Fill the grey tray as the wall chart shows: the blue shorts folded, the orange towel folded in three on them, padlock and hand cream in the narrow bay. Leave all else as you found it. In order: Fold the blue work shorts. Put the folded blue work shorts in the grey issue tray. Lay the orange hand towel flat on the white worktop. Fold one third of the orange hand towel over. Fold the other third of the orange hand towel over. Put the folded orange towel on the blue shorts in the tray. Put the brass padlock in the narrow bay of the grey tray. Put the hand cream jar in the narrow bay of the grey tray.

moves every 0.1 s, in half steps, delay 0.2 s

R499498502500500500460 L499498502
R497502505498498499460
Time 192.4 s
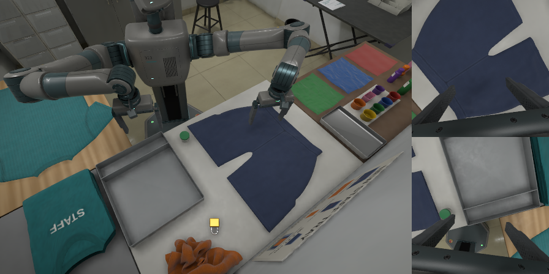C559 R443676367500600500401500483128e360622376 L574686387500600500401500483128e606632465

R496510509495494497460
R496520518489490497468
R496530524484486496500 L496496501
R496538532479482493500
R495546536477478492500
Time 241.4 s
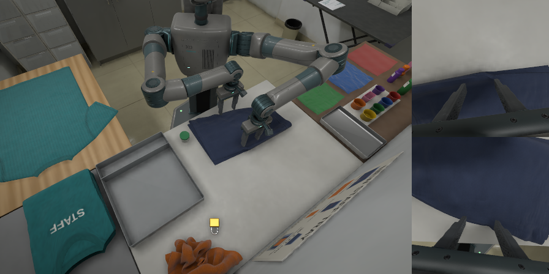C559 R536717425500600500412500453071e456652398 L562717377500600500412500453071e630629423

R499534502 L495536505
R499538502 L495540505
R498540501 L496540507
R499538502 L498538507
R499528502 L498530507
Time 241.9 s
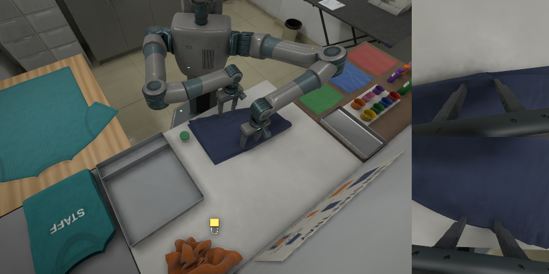C559 R536722425500600500412500453071e456655398 L561723378500600500412500453071e630632422

R499518502 L497520503
R498510501 L499512502
R498508501 L499510502
L499506502
R499506502
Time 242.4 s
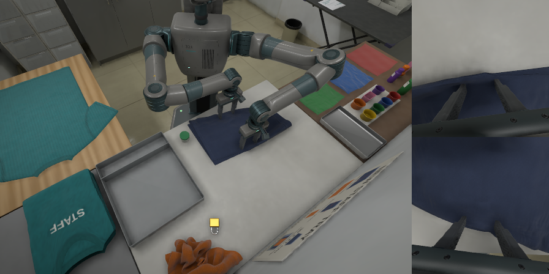C559 R536727425500600499412500453071e456659398 L561727378500600499412500453071e630634421

R499504502
hold
L499504502
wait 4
R499502502
hold
hold
R498504501502500499491 L499504502500500500491
hold
R498504501500500500491 L499504502500500500491
hold
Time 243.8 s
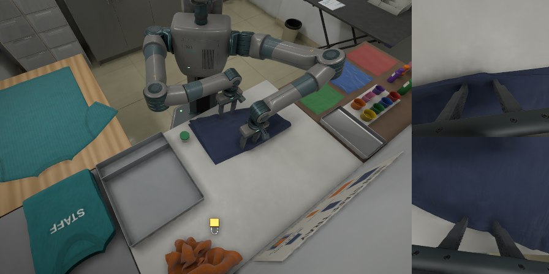C559 R536727425500600500412500453062e456659398 L561727378500600499412500453062e630634421

R499504502500500500491 L499504502500498500491
hold
R499504502500500500491 L499506502500500500491
hold
R499506502500500500491 L499504502502500499491
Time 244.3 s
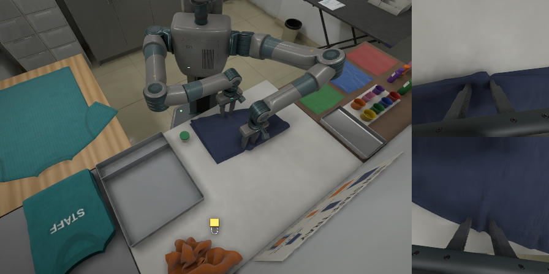C559 R536727425500600500412500453036e456659398 L561727378500600499412500453037e630634421

hold
R496506501502500499491 L501504502502500499491
R496504501 L501506502500500500500
R497504503500500500491 L501506502500500500491
hold
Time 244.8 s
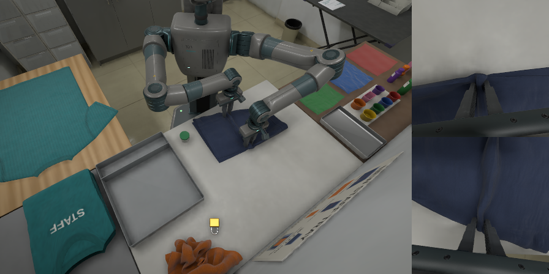C559 R536727425500600500412500453020e456659398 L561727378500600500412500453020e630634420

R499504502501500502495 L499506502500500500494
hold
R499506502502500501496 L501504502500500500496
R499506502500500500500
R499504502500500500496 L501506504500500500497
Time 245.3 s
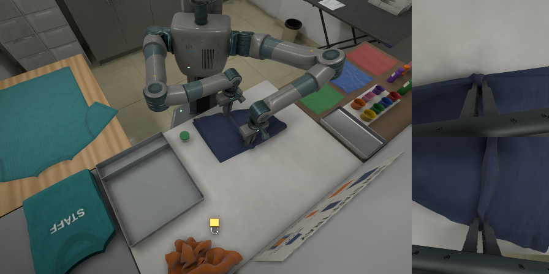C559 R536727425500600500412500453009e456659398 L561727378500600500412500453009e630634421

L501506504500500500497
hold
hold
R498506501 L501504502
hold
L501506502
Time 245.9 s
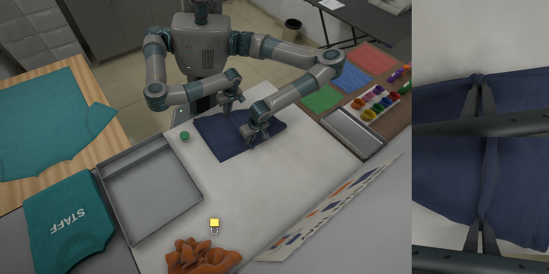C559 R536727425500600500412500453009e456659398 L561727378500600500412499453009e631635421

R499504502
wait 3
R499506502
hold
hold
R501496504 L505496505
R505484505 L508484508
R513468509502498499500 L515468510502500499497
R518450512 L520450513500500500497
R523436515 L527436515499500498497
R525430516 L529428517499500498497
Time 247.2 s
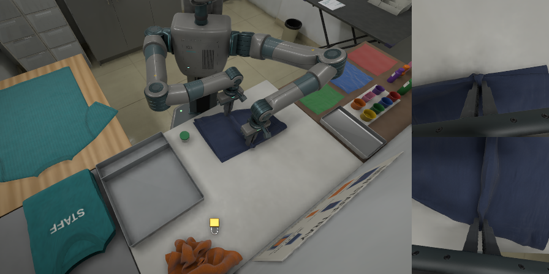C559 R537724426500600500412500453009e457658398 L563724379500600500412500453009e632634422

R527428515 L532426518501498498497e522474535
R528426513499498498500 L534426518502496499497e523476539
R529426515499496498500 L534426518500496500497e524476541
R528426513500494500500 L536426517500494500497
R529426515500494500500 L536426517500494500497
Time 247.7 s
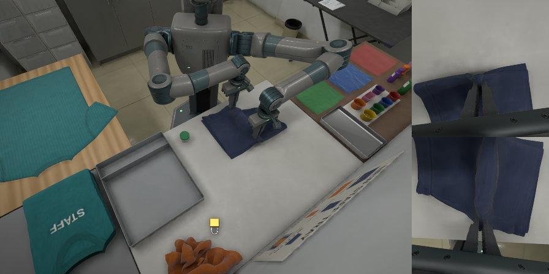C559 R543710428500600500412500452009e463649400 L569710382500600500412500452008e637630430

R531428514500494500500e526440520 L536426517500494500497
R530428512500494500500e523426525 L538428517502494499497
R531428514500494500500e526430526 L538426517499494498497
R531428514500494500500e526434528 L538428519501494498497
R531430514499494498500e524428533 L538428519499496498497
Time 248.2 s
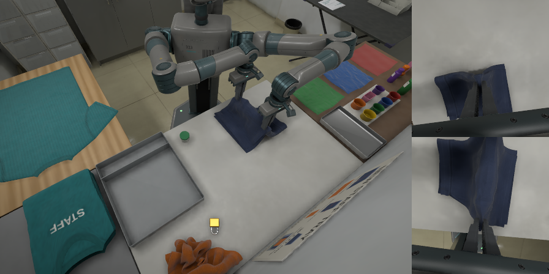C559 R549695431500600500414500448009e469638404 L577695385500600500414500448008e642626438

R528434513e522432533 L536434517500496500497
R526440512499496498500e522448529 L533438516500496500497
R522450511 L526450513500496500497
R514462506502496499500 L521462509499496498497
R508478506 L512476507499498498497
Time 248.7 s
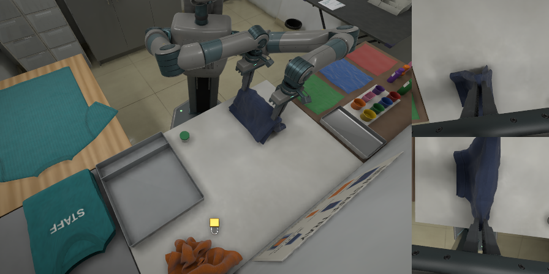C559 R556682433500600500416500445009e474623410 L585682389500600500416500446008e646624446

R503488503500498500500 L505486505502500499497
L499494504502500499497
hold
L496498501499500498497
L498498501498500501497
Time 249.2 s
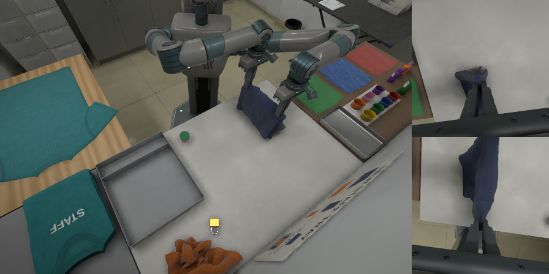C559 R558678433500600501417500444009e476621412 L588678389500600501417501445008e647623448

L499498502498500501497
hold
L499496502500500500497
L498496501500500500497
hold
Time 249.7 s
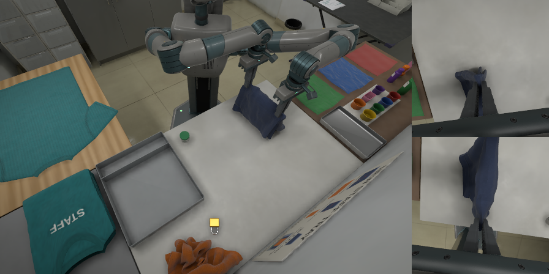C559 R558678433500600500417500444009e476621412 L588678389500600500417500445008e647624448

hold
hold
hold
hold
hold
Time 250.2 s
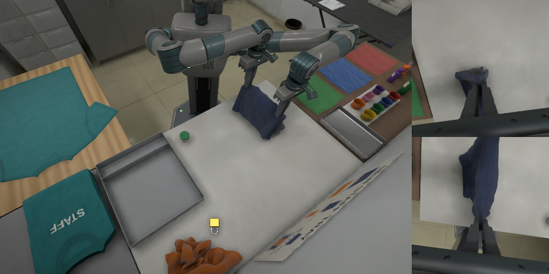C559 R558678433500600500417500444009e476621412 L588678389500600500417500445008e647624448

hold
hold
hold
hold
hold
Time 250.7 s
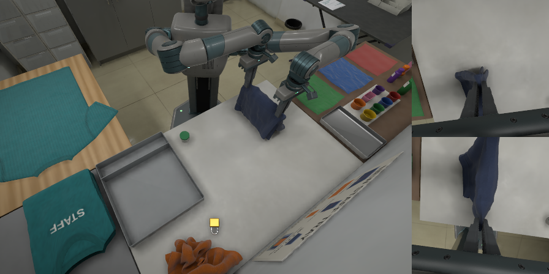C559 R558678433500600500417500444009e476621412 L588678389500600500417500445008e647624448

hold
hold
hold
hold
hold
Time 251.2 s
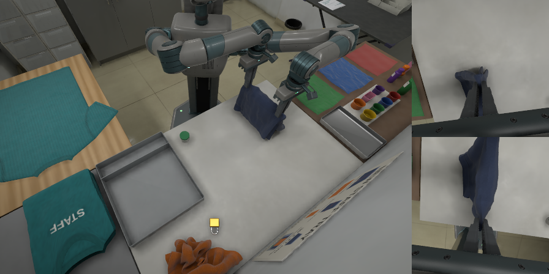C559 R558678433500600500417500444009e476621412 L588678389500600500417500445008e647624448

hold
hold
hold
hold
hold
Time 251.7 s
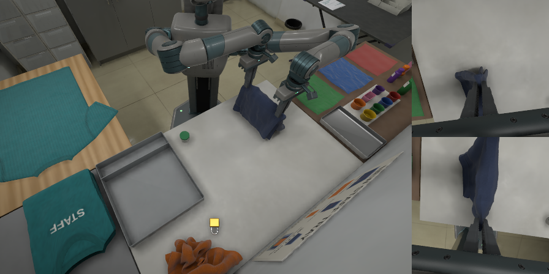C559 R558678433500600500417500444009e476621412 L588678389500600500417500445008e647624448

hold
hold
hold
hold
hold
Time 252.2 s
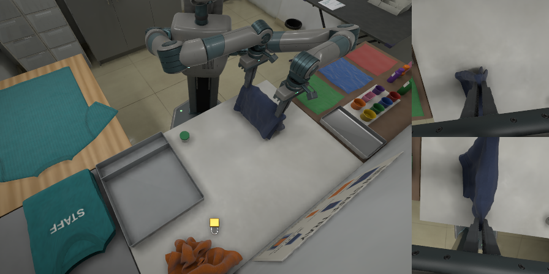C559 R558678433500600500417500444009e476621412 L588678389500600500417500445008e647624448

hold
hold
hold
hold
hold
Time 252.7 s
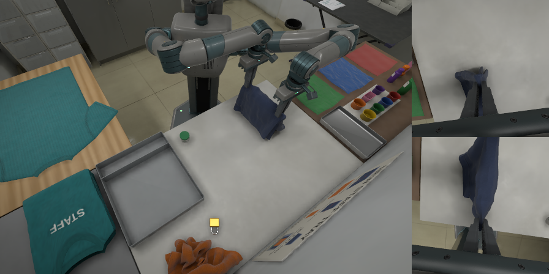C559 R558678433500600500417500444009e476621412 L588678389500600500417500445008e647624448

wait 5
R491504498 L491502498501500498500
R486512494501500498500 L486510494
R474522487503500495500 L475520486503500495500
R466528480506500492500 L466528480504500493500
R458532474506500490500 L456532475506500490500e456480446
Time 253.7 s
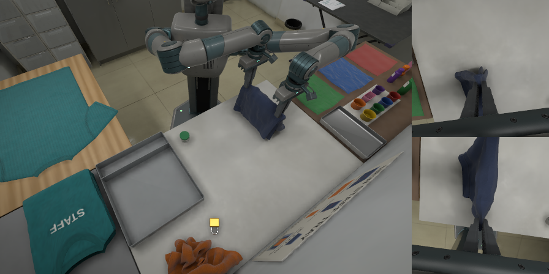C559 R557679433500600500417501444009e475621411 L587679389501600501417501445008e646623447

R450532470508500490500 L450532468506500490497e446476438
R445530467508500490500 L447528467505500488497
R443528466509500489500 L445526465507500488497
R443528466509500487500 L445528467507500488497
R445532467509500487500 L445530467507498488497
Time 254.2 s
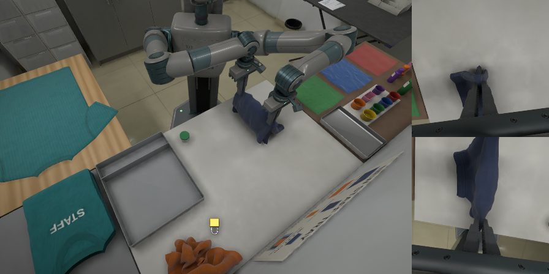C559 R549685427507600505417508445009e462629404 L579685383507600505417508445008e637619436

R448536471509500487500 L448536469507500488497
R451540472507500488500 L450540470507500488497
R453544471507500488500 L453544471507500488497e424504436
R453546473507500488500 L453546473507500488497
R455548473509500487500 L453546473507500488497
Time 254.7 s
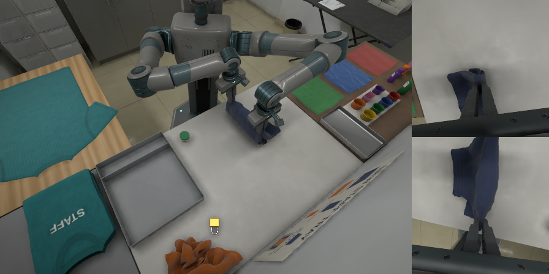C559 R538692420516598511418519446009e445640399 L568692376516598511418519446008e623617422

R455548473509500487500 L455548473507500488497
R455548473509500487500 L455548473509500487497
R453548473509500487500 L455548473509500487497
R453546473509500487500 L453546473509500487497
R453546473509500487500e424560510 L453544473506500486497
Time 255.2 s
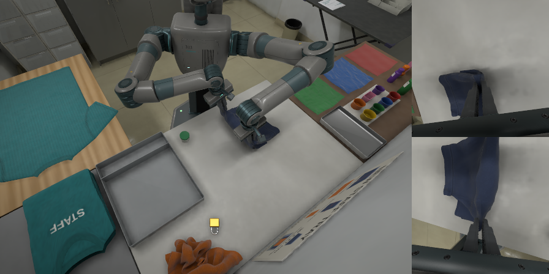C559 R529703414525595517421530447009e429653397 L559703370525595517420530447008e608620410

R453544473508500485500 L453542473506500486497e406532451
R453544471508500485500 L453542471508500485497e402534454
R453542471510500485500 L453542471508500485497
R453542471510500485500 L453540471508500485497
R455540473509500487500 L456540475508500485497
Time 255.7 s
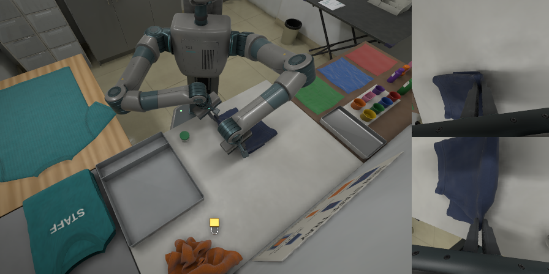C559 R520713408534591523424541449009e414666400 L549713364534591523424541449008e590626400

R458534474507502488500 L458536476507500488497
R465528478506502490500 L466528480506502490497
R475520484506500492500 L475520486504502493497
R486512494 L486510494503502495497
R493504498501500498500 L493504498501500498497
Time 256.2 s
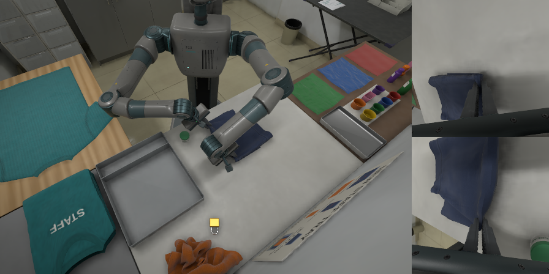C559 R510721402542586528428551452008e401677405 L540721358542586529428551452008e572635393

R498500501 L498500501499500498497
L501498502499500498497
L501498502500500500497
L501498502500500500497
L501498502500500500497
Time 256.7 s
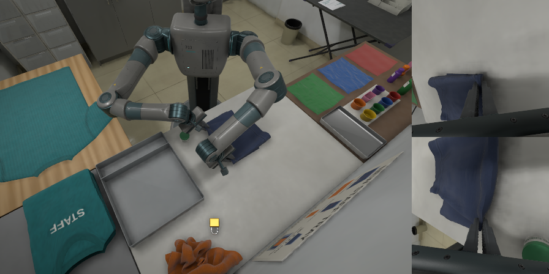C559 R509722401544585530430553453008e399680406 L538722357545585529429553453008e568637392

hold
R503498503
hold
L501498502500500500497
hold
hold
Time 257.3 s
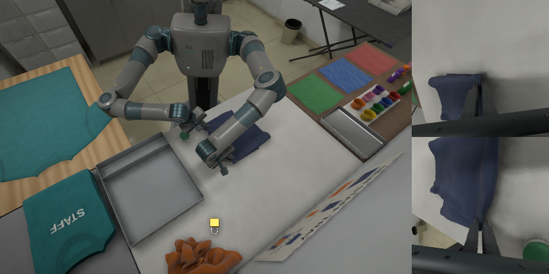C559 R509722401544585530430553453008e399680406 L539722357545585529429553453008e568637392

R501498502500500500527 L501498502500500500528
hold
hold
hold
hold
R498498501 L498498501
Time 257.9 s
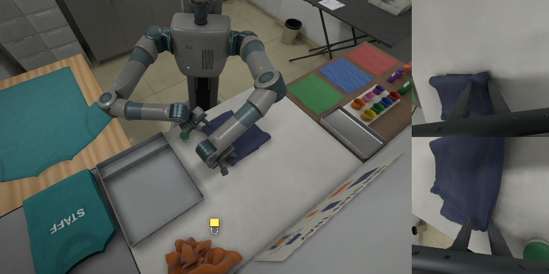C559 R509722401544585530430553453035e399680406 L539722357545585530429553454036e568637392

R495498497 L493498498
R485494492 L485494492
R477488485 L478488487
R468478480 L468478482
R465468478 L465468478
R466458480 L466456480
R473454485 L473454485
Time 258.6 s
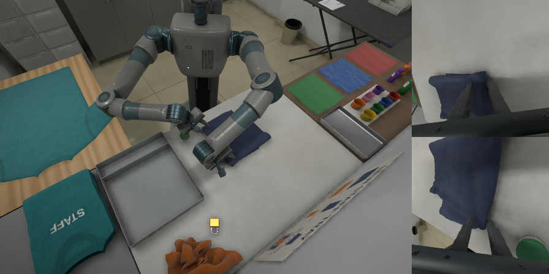C559 R506721399544584530430554453035e397679406 L535721355545584530430554454036e564638392

R483466490 L483466492
L495482497
R500494500 L500494500
hold
hold
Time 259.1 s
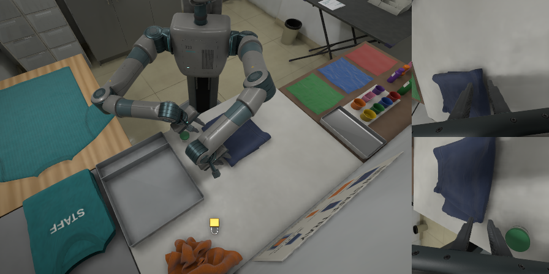C559 R501714396544584530430553453035e394675407 L530714351545585530429553454036e557637392

R512500505492500510522 L512500507492500510522
R522504506485500521500 L522504513485500521500
R532506510479500531500 L531506516479498531500e619462519
R534508509477500535500 L532508518477498535500e627464525
R527508509477500535500 L525508516477498537500
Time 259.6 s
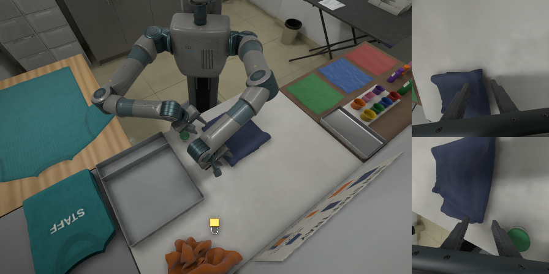C559 R502714396541587527428549452057e397673406 L531714352541587527427549452058e563635393

R521510509476500534500 L518510514478500535500
R517518510481500528500 L514518513481500530500
R515528510485500521500 L514528513485500523500
R513538511490500515500 L511538511490500517500
R508540508492500510500 L508540508493500512500
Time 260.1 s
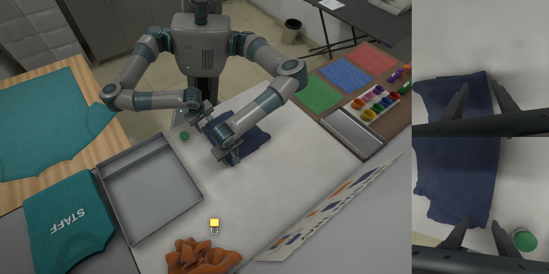C559 R507717397518598512419522446057e412662400 L537717354519598512419522446058e588629398

R506530507494500508500 L504530505
L501514504
hold
hold
hold
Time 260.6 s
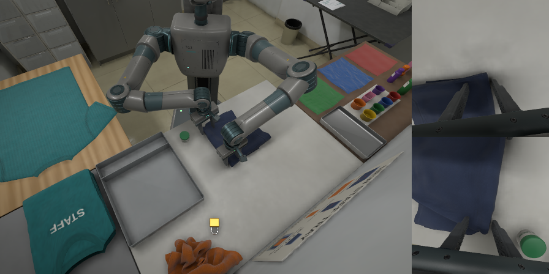C559 R510724399510599507417512445057e418662399 L538724356510599507417512445058e597632400

hold
hold
hold
R496498501
hold
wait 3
